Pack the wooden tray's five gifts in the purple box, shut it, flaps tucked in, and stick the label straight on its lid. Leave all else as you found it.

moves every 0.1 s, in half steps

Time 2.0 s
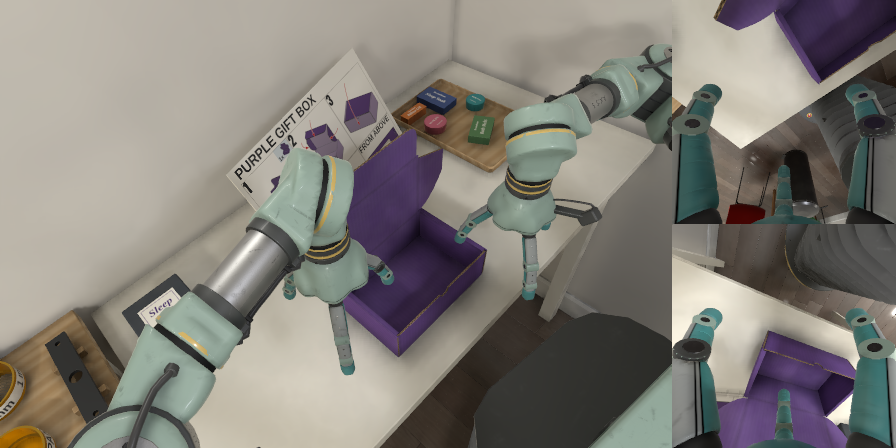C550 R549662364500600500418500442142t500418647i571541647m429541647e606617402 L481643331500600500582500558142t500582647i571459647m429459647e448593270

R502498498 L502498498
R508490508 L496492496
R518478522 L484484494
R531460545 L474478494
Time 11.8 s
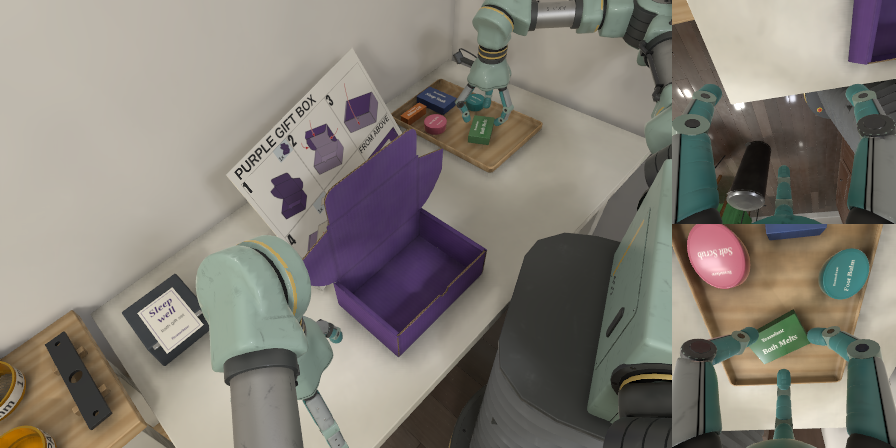C550 R564686481500600500599500516065t500458646i535520646m465520646e631624460 L470640301500600500545500589142t500582647i571459647m429459647e489595235

R504548498
R502534498
R502522498
R500510498
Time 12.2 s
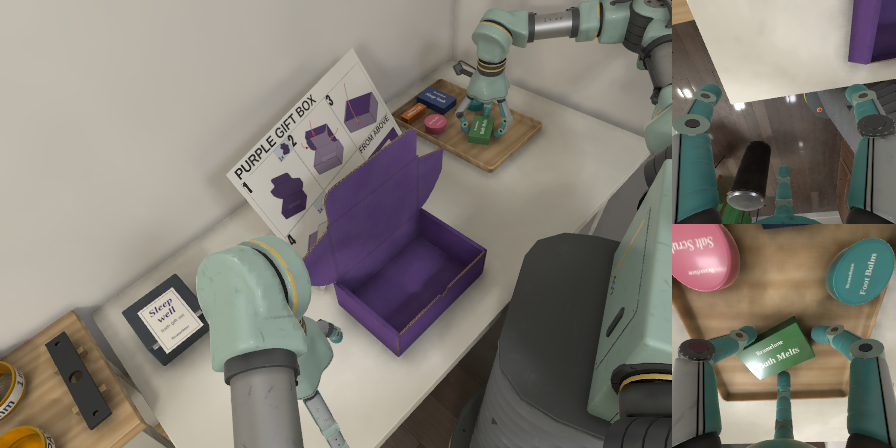C550 R564692481500600500599500516071t500457646i538521646m462522646e631626460 L470640301500600500545500589142t500582647i571459647m429459647e489595235

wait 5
R502496498
hold
hold
Rt500508500i493496500m507496500
Rt500512500i490494500m510494500
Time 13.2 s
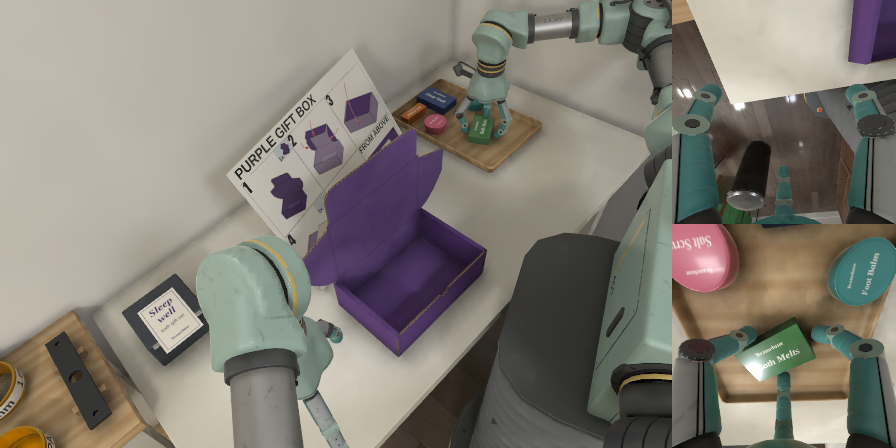C550 R564693481500600500599500516069t500458646i537521646m463521646e631626460 L470640301500600500545500589142t500582647i571459647m429459647e489595235

Ri490495500m510494500
Rt500502499i496498499m504498499
Rt500504498i492496497m508496497
Rt500508497i488493496m512493496
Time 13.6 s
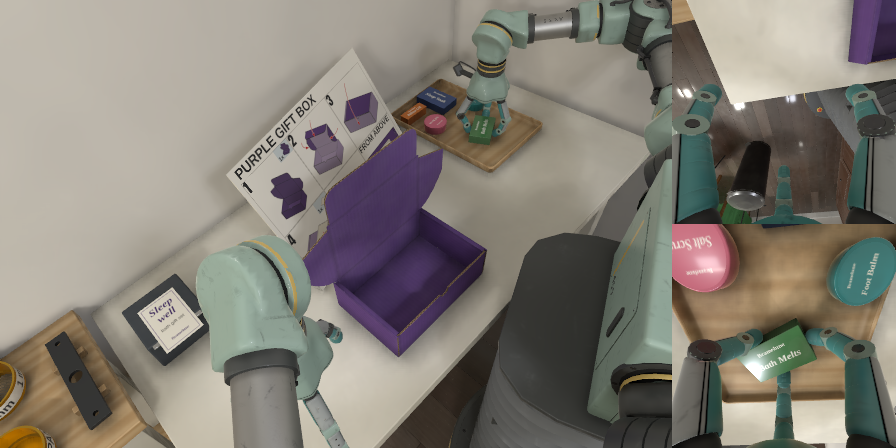C550 R564693481500600500599500516056t500464646i531518646m469518646e631626460 L470640301500600500545500589142t500582647i571459647m429459647e489595235

R502484498i490494497m510494497
R502462498
R488444498500508500500
R462442495502522500500m509493497
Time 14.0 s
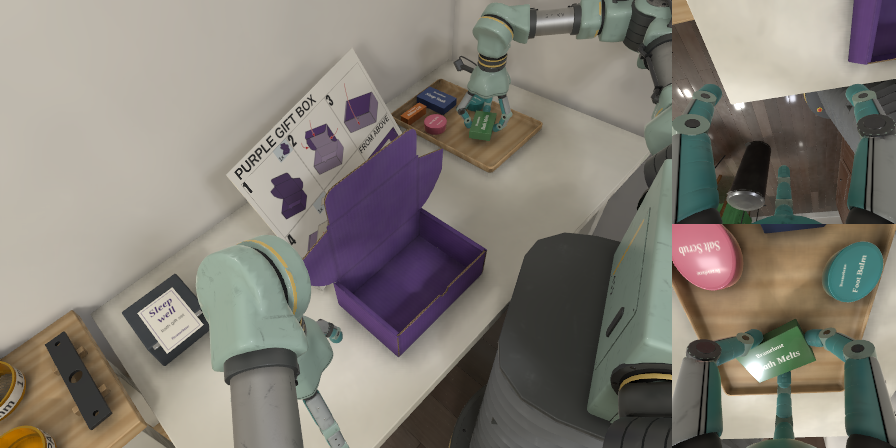C550 R564688481500600500599500515055t500464646i530517646m470518646e631625460 L470640301500600500545500589142t500582647i571459647m429459647e489595235

R440450481502534500500
R431458459502542500500
R443458433500544500500e454470503
R467450413500544500500
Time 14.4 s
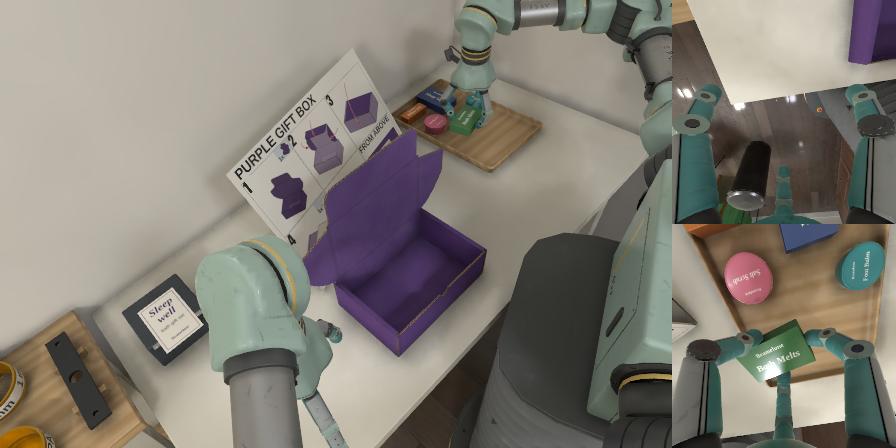C550 R553680475500600501600500491055t500464646i530517646m469517646e622620461 L470640302500600500545500589142t500582647i571459647m429459647e489595235

R492442402500544502500
R506440398502546502500
R512438398500546502500
R516440400500546502500i492494498m509493497
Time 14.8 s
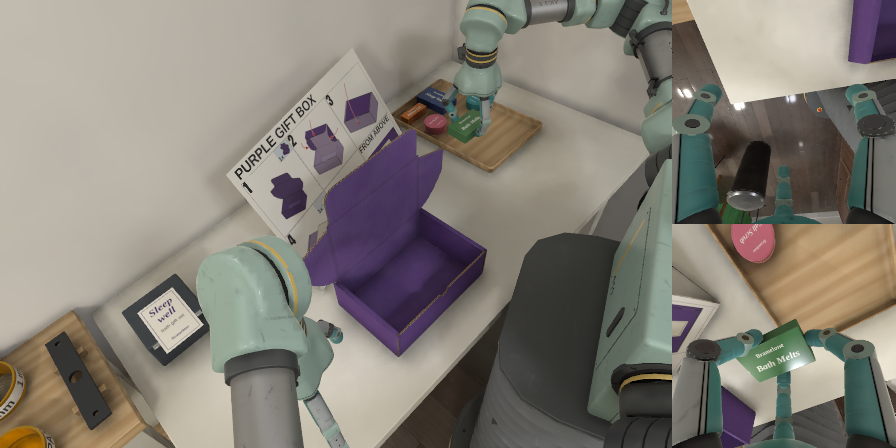C550 R552670457499600502593501464055t500464646i530517646m469517646e623617460 L470640301500600500545500589142t500582647i571459647m429459647e489595235

R518438400500544502500
R520440400500544502500
R520440400498544500500
R518442398498546500500
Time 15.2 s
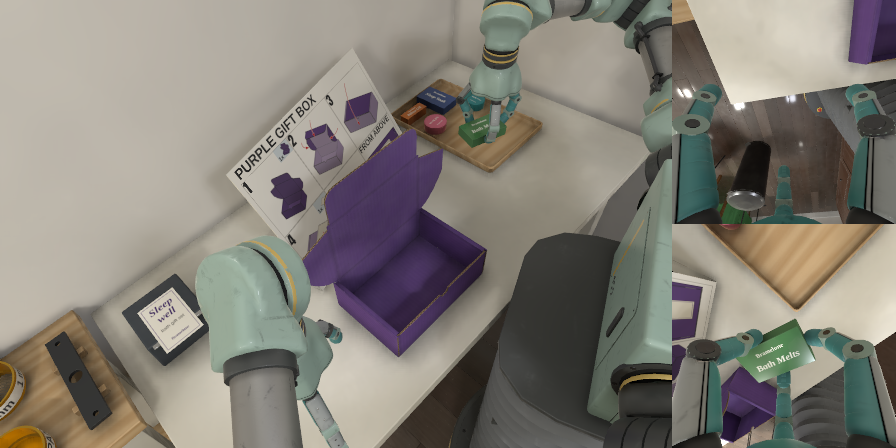C550 R556660440498600503579503439055t500464646i530517646m469517646e622613460 L470640301500600500545500589142t500582647i571459647m429459647e489595235

R514444396498546502500e462458491
R508448394500546502500
R500454392498544502500m508492497
R490460390498544502500
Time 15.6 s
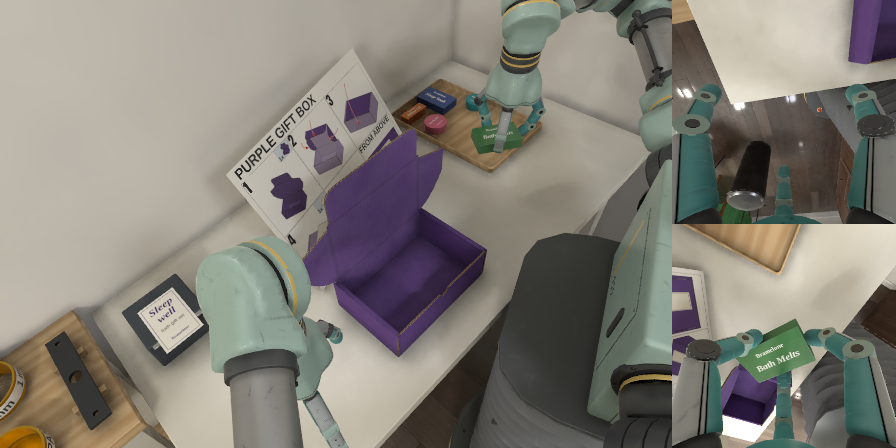C550 R557650421498600504559504419055t500464646i530517646m469517646e615605458 L470640301500600500545500589142t500582647i571459647m429459647e489595235

R476472390498544502500
R462482393498546502500
R444498401498546502500e376464470
R431512411498546502500t500509498i493494498
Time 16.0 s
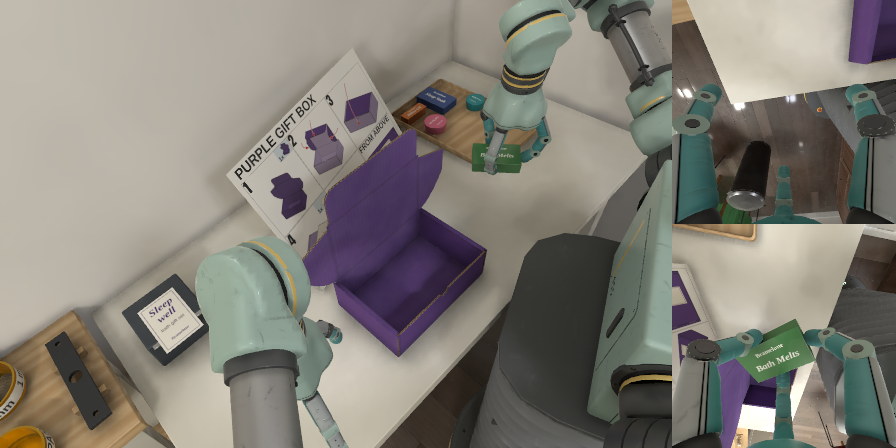C550 R551647402498600504534505406055t500464646i530517646m469517646e596597454 L470640301500600500545500589142t500582647i571459647m429459647e489595235

R421528423498546502500
R415538435498544504500
R411546445498544504500
R411548451498546504500
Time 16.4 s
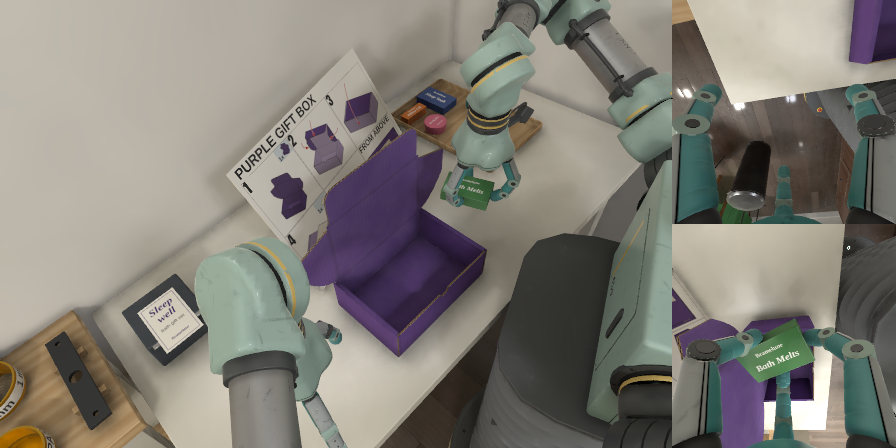C550 R536653389498600504507505400055t500464646i530516646m469517646e574597447 L470640301500600500545500589142t500582647i571459647m429459647e489595235

R411550453498546504500
R413552455498546504500
R423550459500540504500
R442544469500532504500
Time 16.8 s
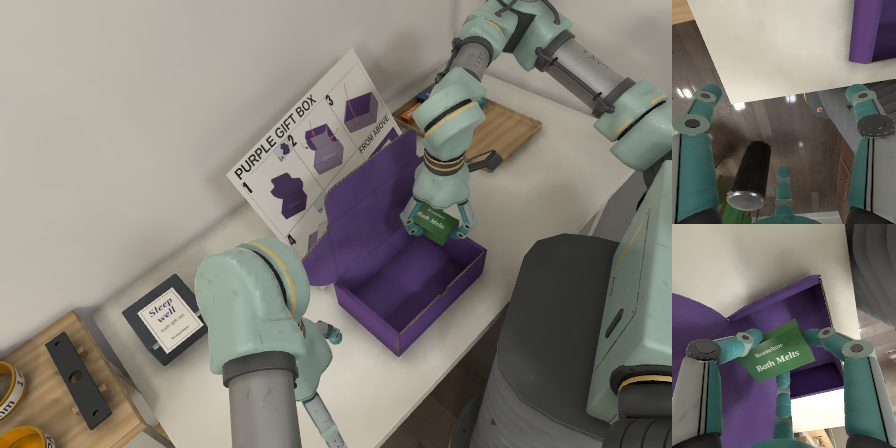C550 R520663381498600504478504403055t500464646i530516646m469517646e557603439 L470640301500600500545500589142t500582647i571459647m429459647e489595235

R466528481500520504500
R486514494
hold
Ri494494498m508493498
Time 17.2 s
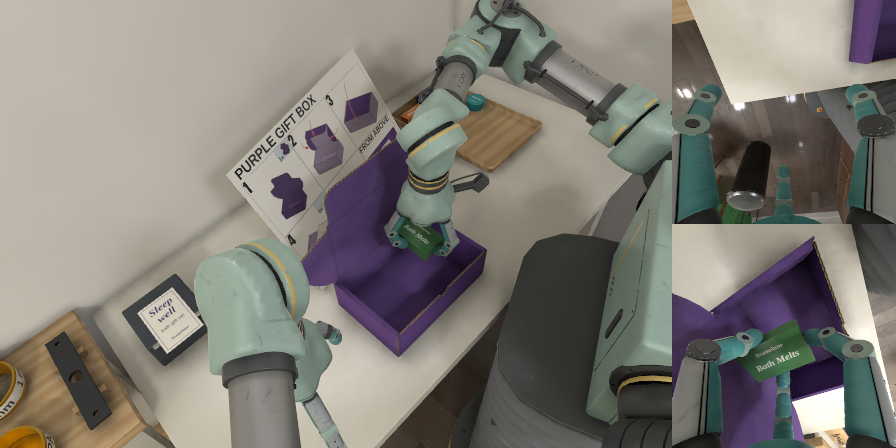C550 R515667378497600505469504405055t500464646i530516646m469517646e552606436 L470640301500600500545500589142t500582647i571459647m429459647e489595235

hold
hold
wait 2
R504498502
hold
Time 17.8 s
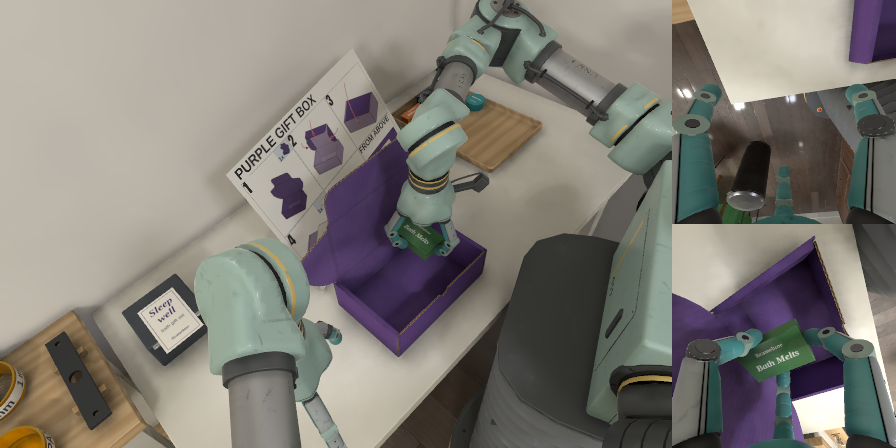C550 R515667378497600505470503405055t500464646i530516646m469517646e552606436 L470640301500600500545500589142t500582647i571459647m429459647e489595235

R504498502
hold
Rt500510497m507492497
hold
R504502500
R504522500
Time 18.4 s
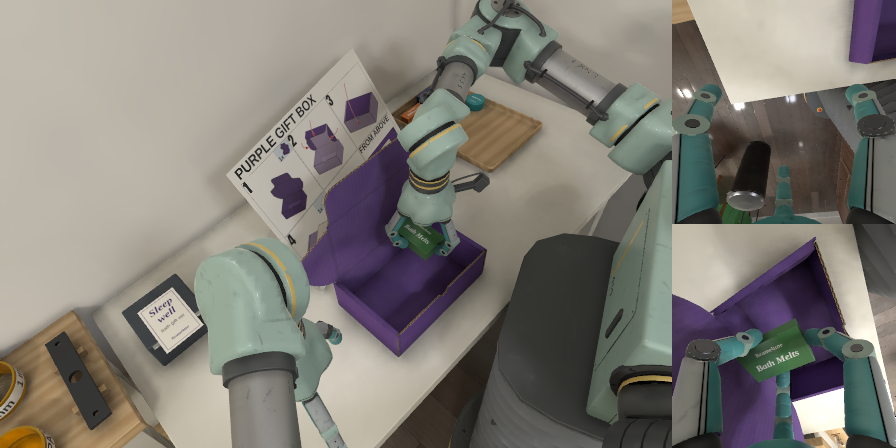C550 R515668378497600505470503405055t500464646i530516646m469516646e553606436 L470640301500600500545500589142t500582647i571459647m429459647e489595235

R504550500500500502500
R502578500
R502594500
R502590500
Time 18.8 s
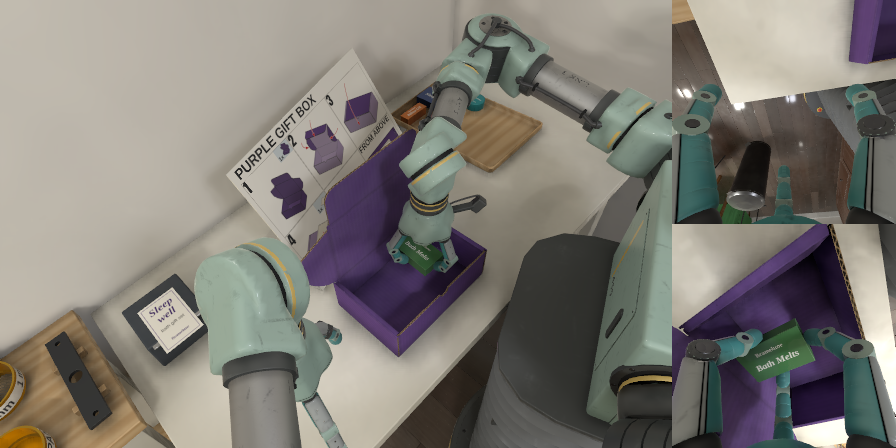C550 R515682378496600505470503405055t500464646i530516646m469516646e551615437 L470640301500600500545500589142t500582647i571459647m429459647e489595235

R504576500498500502500
R504554500
R504536500
hold
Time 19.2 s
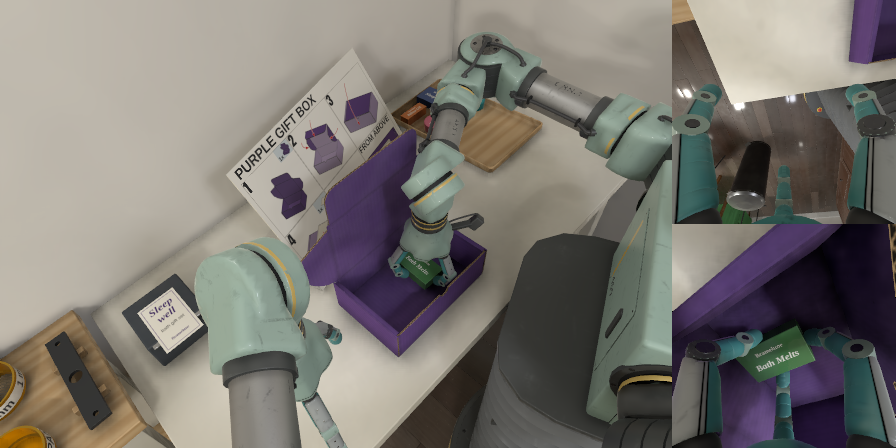C550 R516692378496600504469502405055t500464646i530516646m469516646e550623438 L470640301500600500545500589142t500582647i571459647m429459647e489595235

R502504500
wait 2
Rt500505499i497497499m503496499
Rt500499500i499500500m501500500
R502496502t500498500i501501500m499501500
R502490502t500498500i503501500m498501500
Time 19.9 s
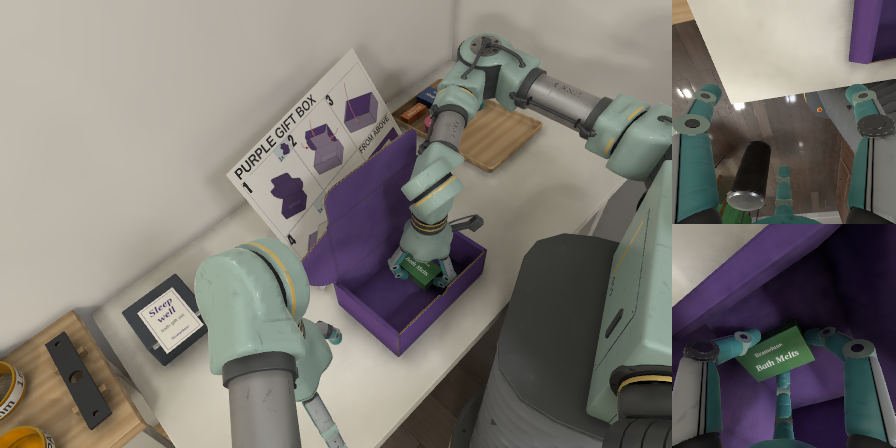C550 R515693378495600504470502405058t500461646i531517646m468517646e549624438 L470640301500600500545500589142t500582647i571459647m429459647e489595235

R502474500t500497500i504502500m497502500
R504450500t500497500i504502500m496502500e504460496
R504418500i504503500e508440494
R506392502500502500500m497502500
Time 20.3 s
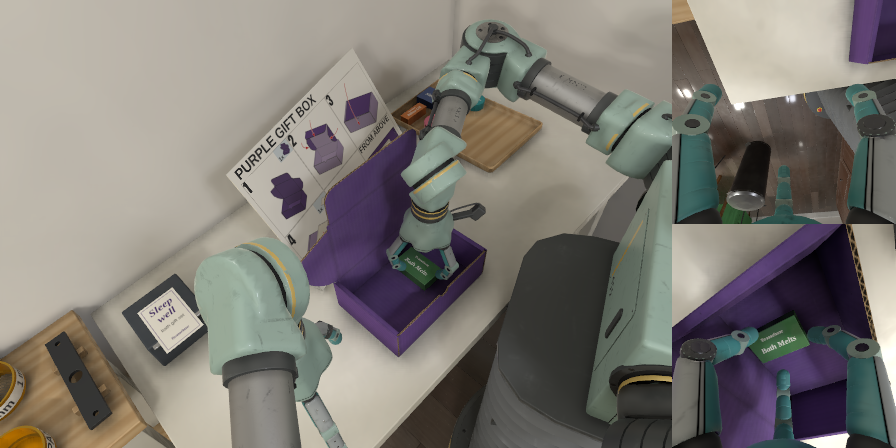C550 R515683378495600504469502405066t500459646i535519646m464519646e550618438 L470640301500600500545500589142t500582647i571459647m429459647e489595235

R516380510500506500500t500499500i502502500
R530386522500512500500
R555410543500520500500m500501500
R579434561498526500500i500501500
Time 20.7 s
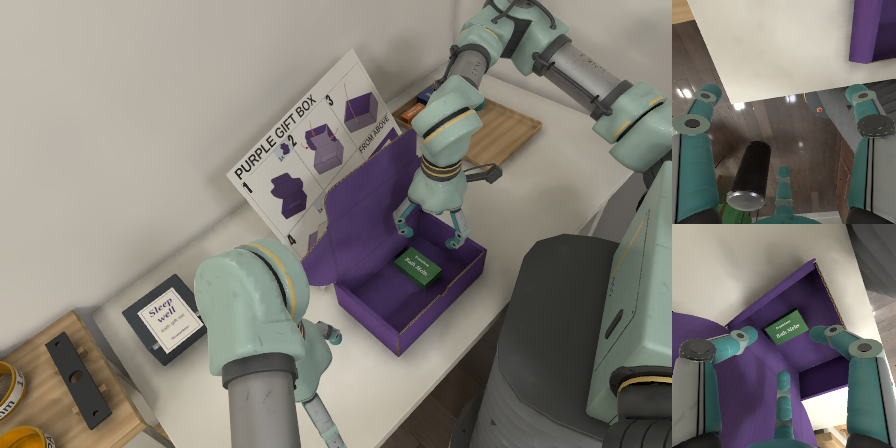C550 R522664383495600504461502408068t500458646i537520646m463521646e558605440 L470640301500600500545500589142t500582647i571459647m429459647e489595235

R595452574498530500500
R599460580498530500500
R601464580500530500500
R599468582500532500500
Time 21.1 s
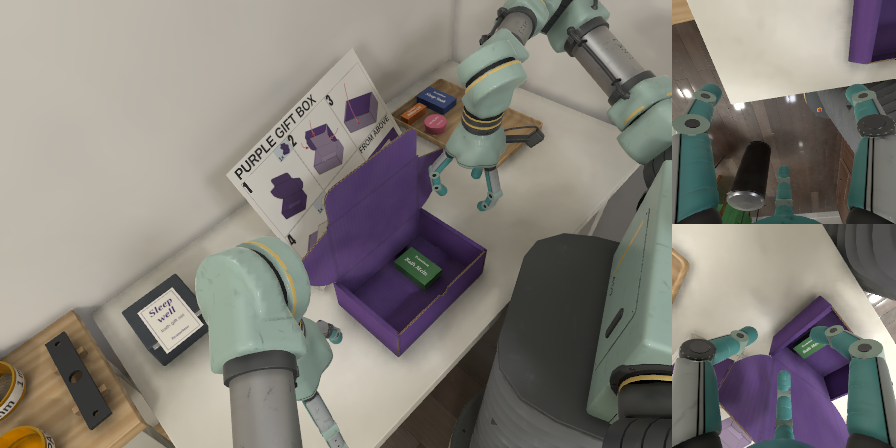C550 R539657398495600504445501417068t500458646i536521646m463521646e579603452 L470640301500600500545500589142t500582647i571459647m429459647e489595235

R593472585500532500500
R582476595498532500500
R566482607498532500500
R548490617500532500500
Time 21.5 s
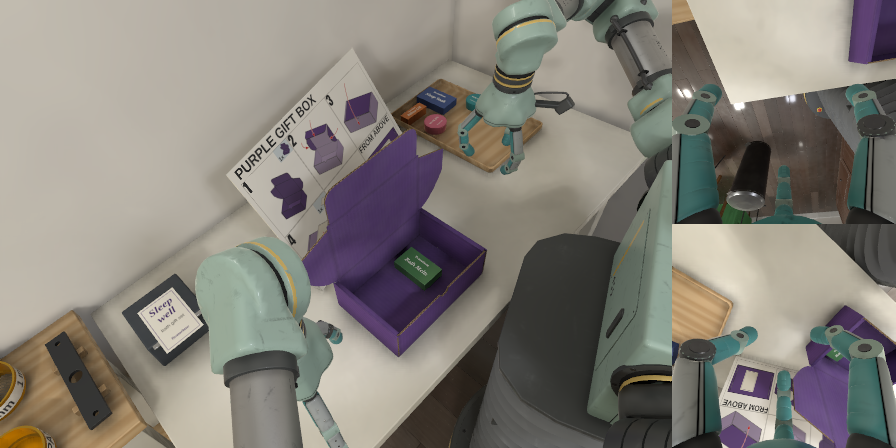C550 R553653416495600503429499430068t500458646i536521646m463521646e605607459 L470640301500600500545500589142t500582647i571459647m429459647e489595235

R526498622500530500500
R506506624500530498500e564522503
R484516624500530498500
R468520622502532500500
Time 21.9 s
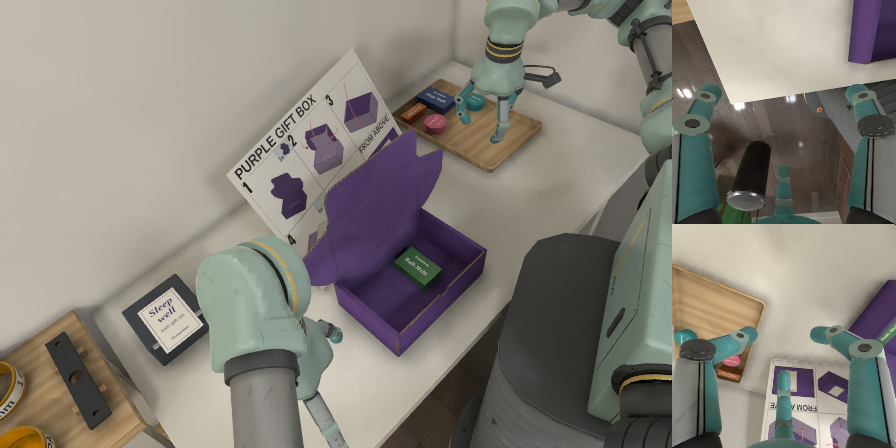C550 R553655438497600503417499445068t500458646i536521646m463521646e619612460 L470640301500600500545500589142t500582647i571459647m429459647e489595235

R454526617502532500500
R446528615502532500500
R438530613502530500500
R436530611502532502500
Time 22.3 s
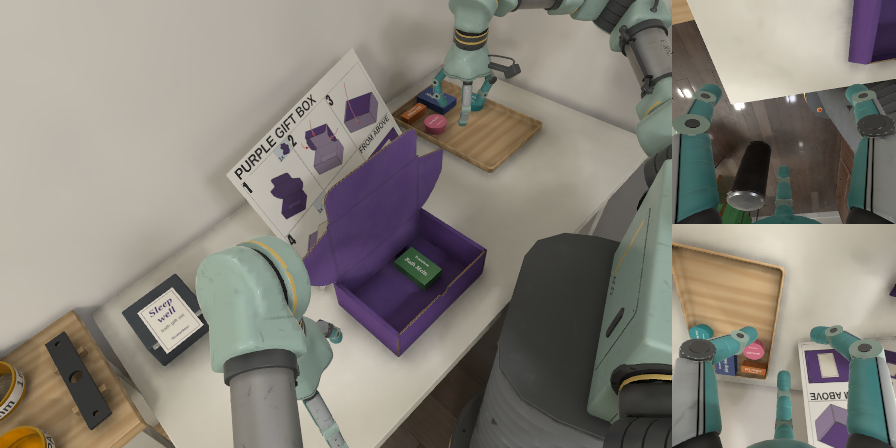C550 R545659457497600503408499460068t500458646i536521646m463521646e615614461 L470640301500600500545500589142t500582647i571459647m429459647e489595235

R436530609502532502500
R438530609502530502500
R442528611502522500500
R444526613504514500500
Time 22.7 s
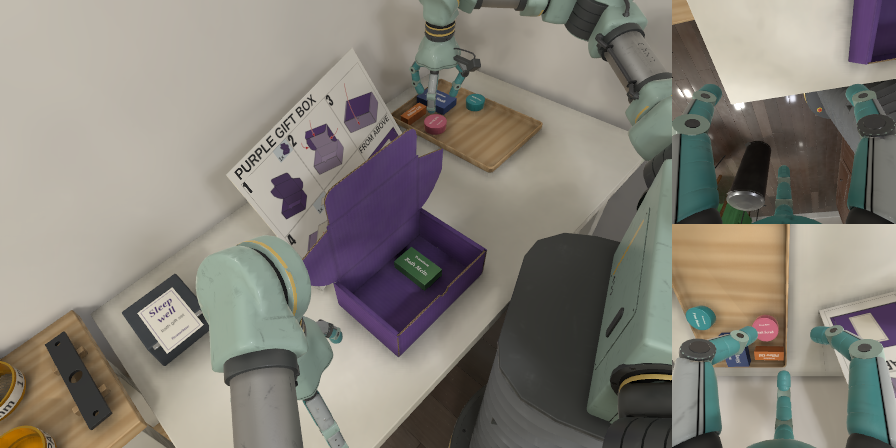C550 R532666479498600502402498479068t500458646i536521646m463521646e604615461 L470640301500600500545500589142t500582647i571459647m429459647e489595235

R454524617
R466522613
R483530588
R491536552
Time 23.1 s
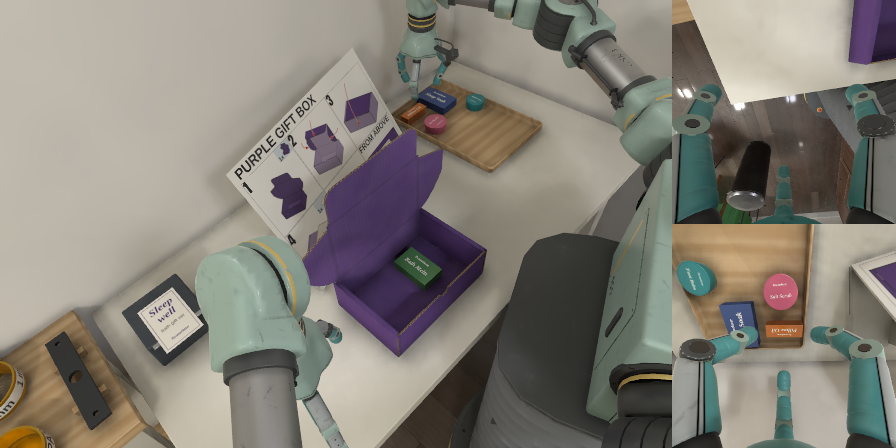C550 R527671498498600503402498480068t500458646i536521646m463521646e589617458 L470640301500600500545500589142t500582647i571459647m429459647e489595235

R498528522
R498512506502500502500
hold
hold
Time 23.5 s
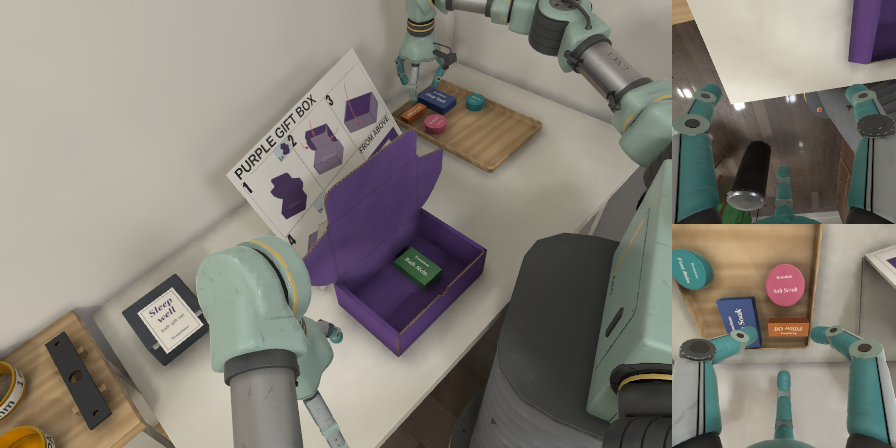C550 R526674500497600504402498481068t500458646i536521646m463521646e587619458 L470640301500600500545500589142t500582647i571459647m429459647e489595235

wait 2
R500498496
R500496494
R500496494
hold
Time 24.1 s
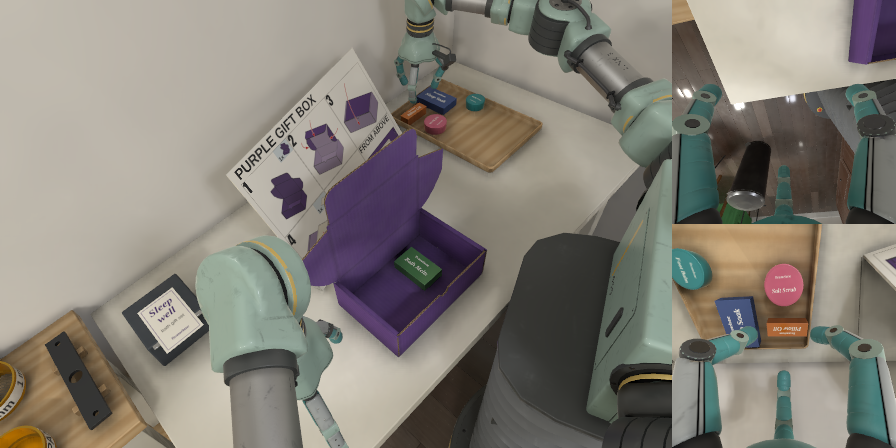C550 R526674500497600504402498480068t500458646i536521646m463521646e587619458 L470640301500600500545500589142t500582647i571459647m429459647e489595235

hold
R500518498t500504500i497498500m503498500
R500538498i496498500m504498500
R502560498t500505500
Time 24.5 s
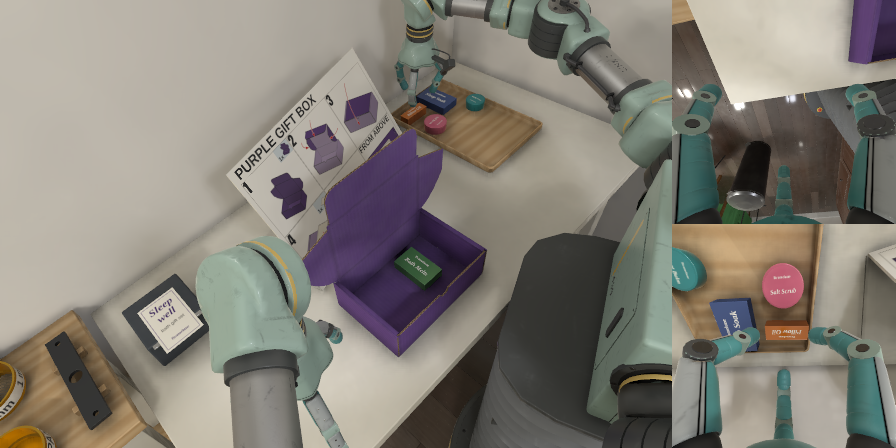C550 R526678500497600504402498481062t500461646i534520646m466520646e587621458 L470640301500600500545500589142t500582647i571459647m429459647e489595235

R502566500t500504500i496498500m504498500
R502562498t500504500i496498500m504498500
R502552498t500504500m504498500
R502536496i496498499m504498499
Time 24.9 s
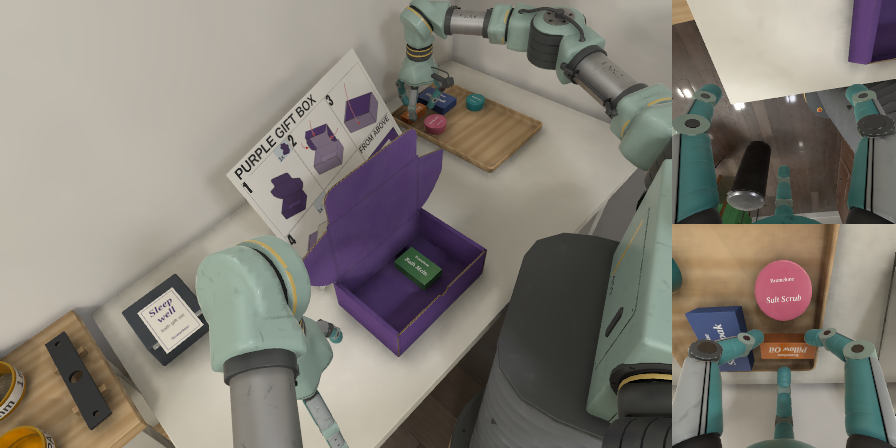C550 R526690500497600504402498480053t500466646i530518646m470517646e587627459 L470640301500600500545500589142t500582647i571459647m429459647e489595235

R502524498i499499500m501499500
Rt500502500i497498500m503498500
Rt500499500i501500501m499500501
Rt500499501i500500501m500500501
Rt500499500
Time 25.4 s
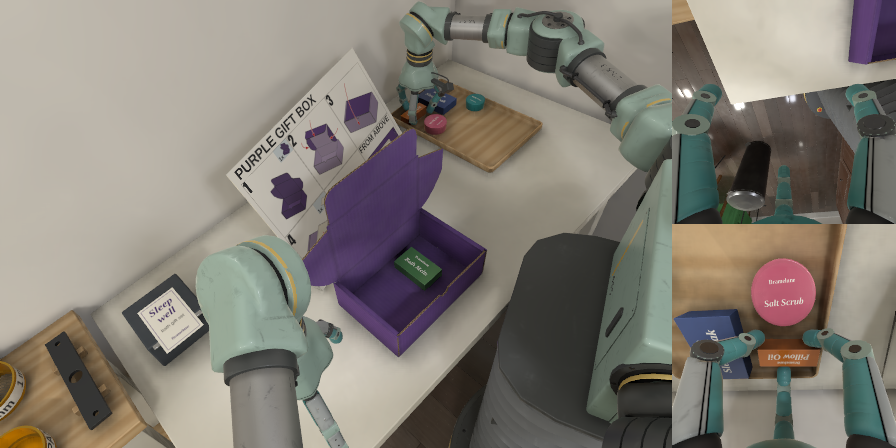C550 R526692500497600504402498480051t500466647i529517647m471517647e587629459 L470640301500600500545500589142t500582647i571459647m429459647e489595235

hold
Rt500505500i496498500m504498500
Rt500512500i489494500m511494500
hold
Rt500503499i496497498m505497498
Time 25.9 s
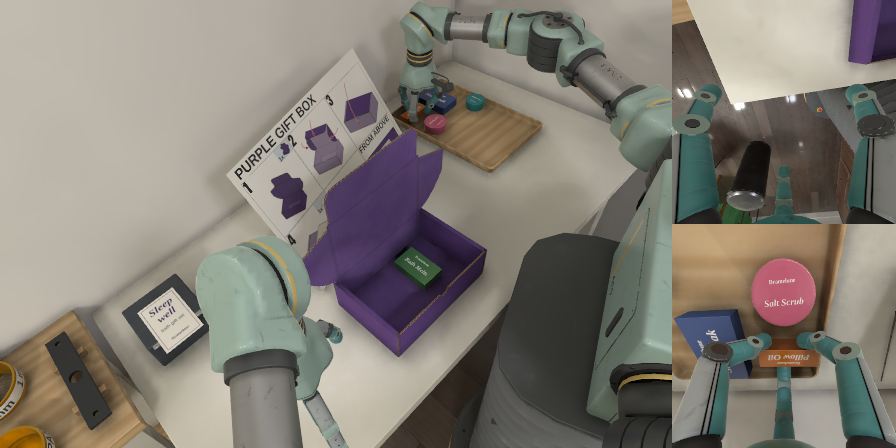C550 R526692500497600504402498480035t500475647i522512647m477513648e587629459 L470640301500600500545500589142t500582647i571459647m429459647e489595235

Rt500504498i493496497m509495496
Rt500507496i489495494m513492493
R500494498t500508497i489496496
R500474496t500508497m513492494
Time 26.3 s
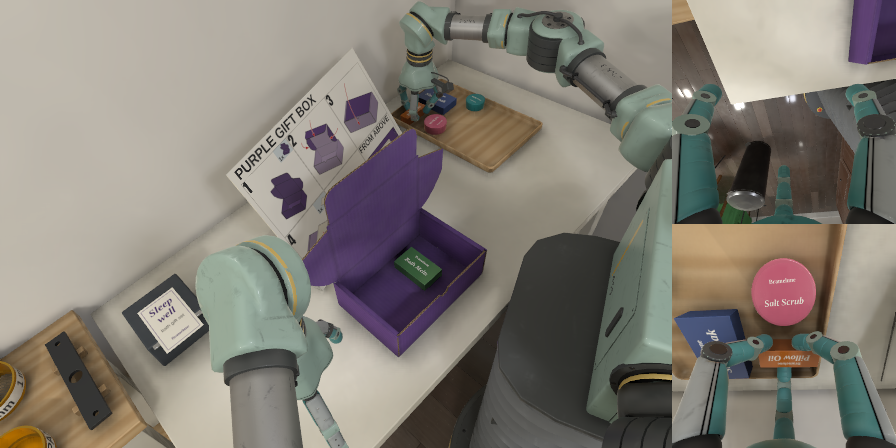C550 R526692500497600504402498481030t500477645i519508644m478513646e587629459 L470640301500600500545500589142t500582647i571459647m429459647e489595235

R500450492500498498500i492500498
R502426474502486498500i492501498m512491495
R507416450500474498500
R521424418500464498500i492502498e552456507
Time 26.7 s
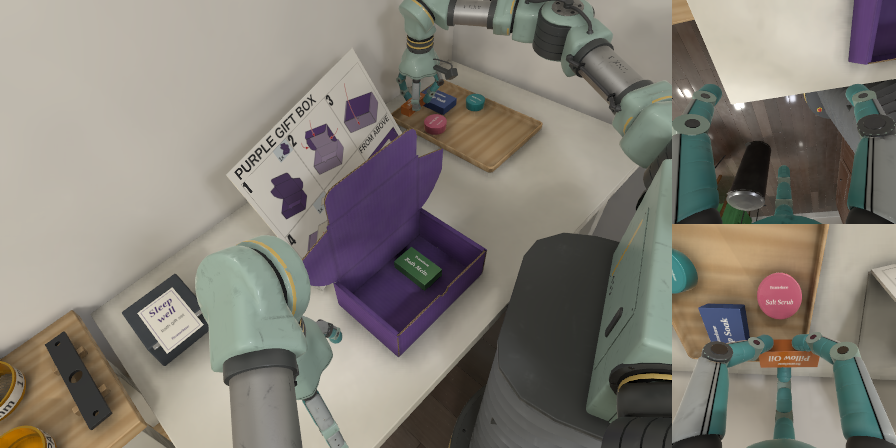C550 R526679495497600504404499471030t500477645i518509645m478513647e590623459 L470640301500600500545500589142t500582647i571459647m429459647e489595235

R538442397500460498500e568462509
R548456385500460498500i492497497m513492495
R552460381498460498500
R554462381498460496500
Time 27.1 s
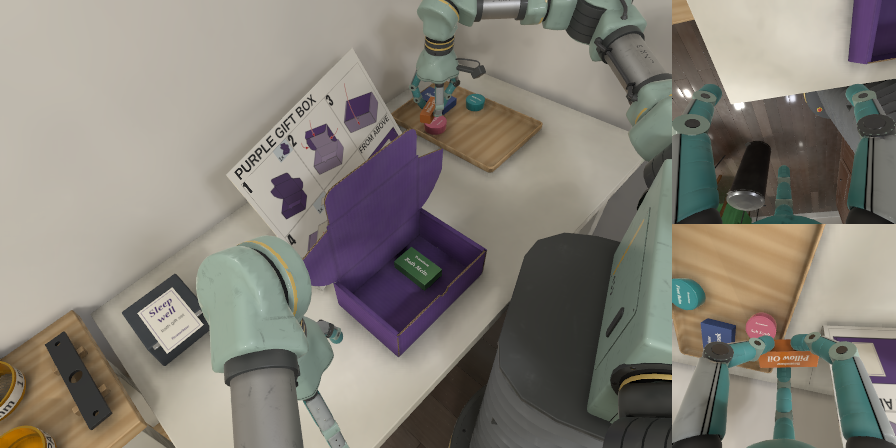C550 R535671474497600504415500448028t500479645i518507645m477513647e604617461 L470640301500600500545500589142t500582647i571459647m429459647e489595235

R554462381498458496500
R554462383498458496500
R552462381498460498500
R550462381498460498500t500504499i492501497m514492494
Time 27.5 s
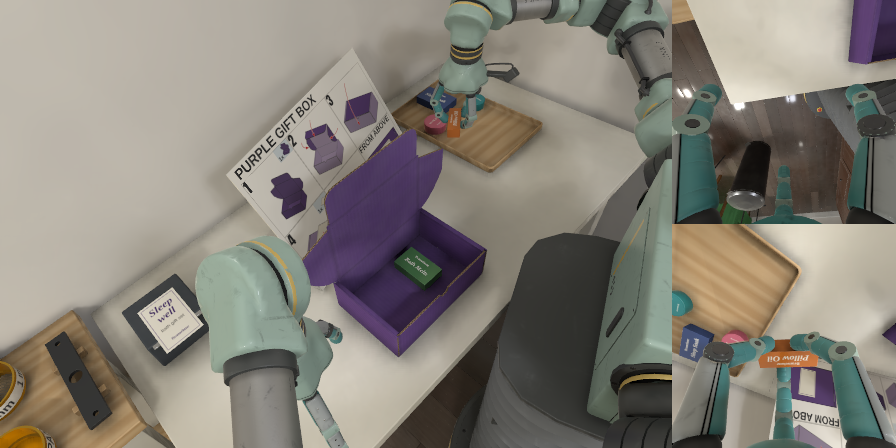C550 R544665453498600504431501428028t500479644i518507645m477513647e614615461 L470640301500600500545500589142t500582647i571459647m429459647e489595235

R546464379498460498500
R536466375498458496500
R528470370498458496500
R512476368496458496500e452468495
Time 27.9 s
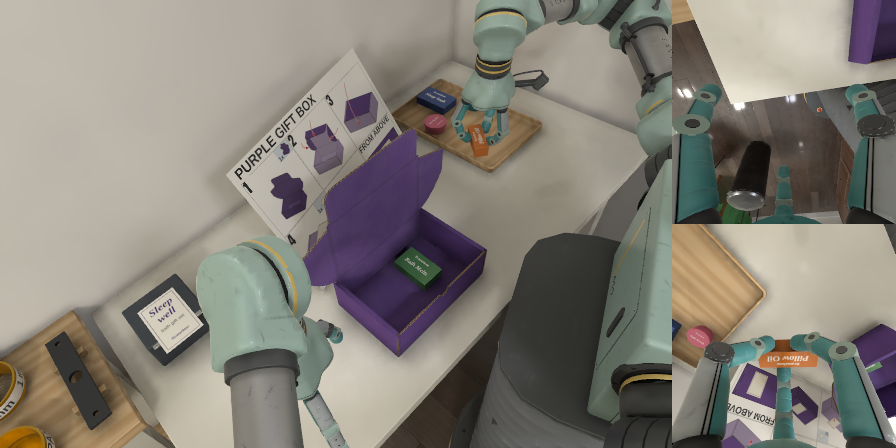C550 R551660434499600503449502414028t500479645i517507644m477513647e615613460 L470640301500600500545500589142t500582647i571459647m429459647e489595235

R498482368496460498500
R476488372496460498500i491502497
R458496375498460498500
R436506387498458498500
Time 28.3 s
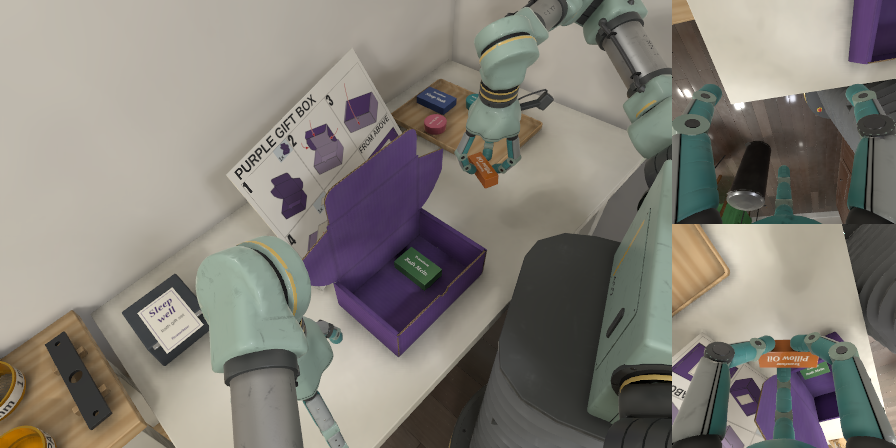C550 R547658409500600503475503403028t500479645i517507644m477513647e599606458 L470640301500600500545500589142t500582647i571459647m429459647e489595235

R418516397496458498500
R405522408496458498500
R401526414496460500500
R399526418498460500500
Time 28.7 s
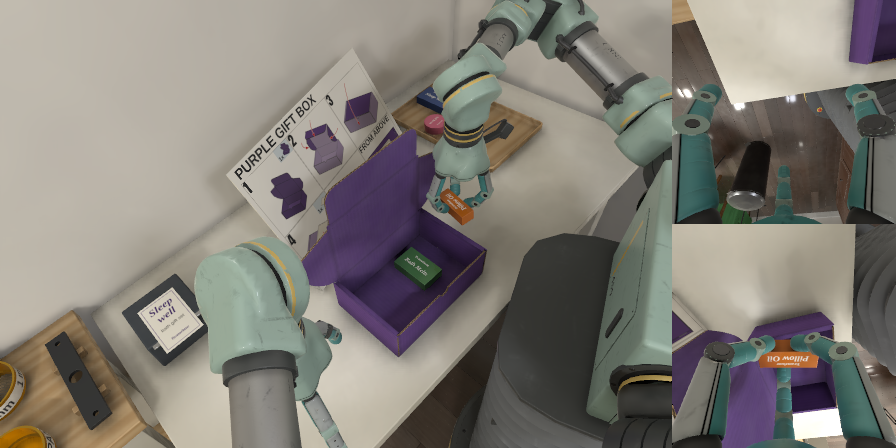C550 R530662392501600501501501400028t500479645i517507644m477513647e573604450 L470640301500600500545500589142t500582647i571459647m429459647e489595235

R401528424498462500500e387506436
R419524437498468500500e413504445
R443520455498476502500
R470510476498486502500
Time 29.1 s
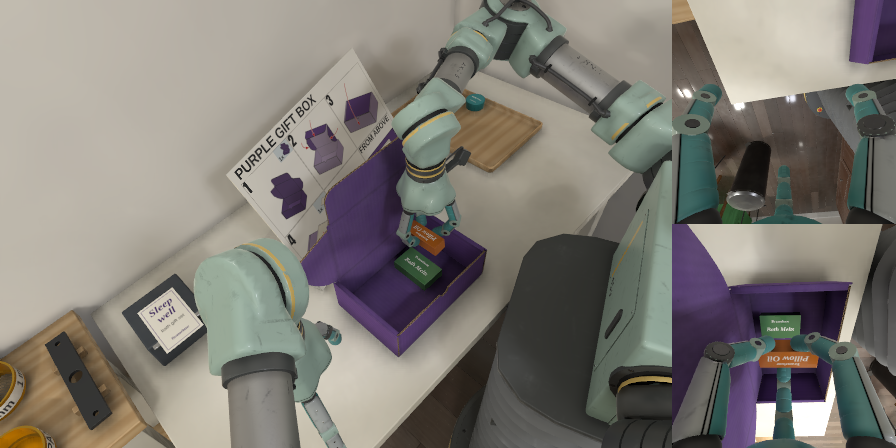C550 R516667381501600501520501402028t500479645i517507644m477513647e556605439 L470640301500600500545500589142t500582647i571459647m429459647e489595235

R490504492i491503498m515493494
hold
hold
R502498500500500502500
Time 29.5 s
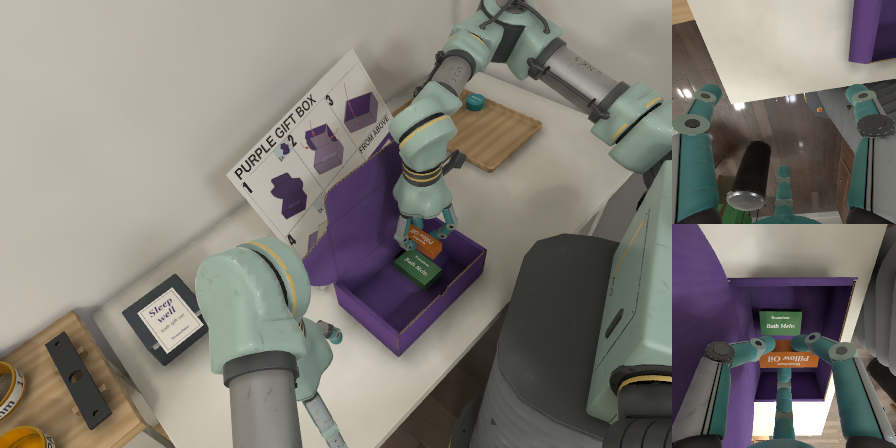C550 R515668381501600500521500402028t500480645i517508645m477514647e555606438 L470640301500600500545500589142t500582647i571459647m429459647e489595235

hold
hold
Re506472494
Re512442484
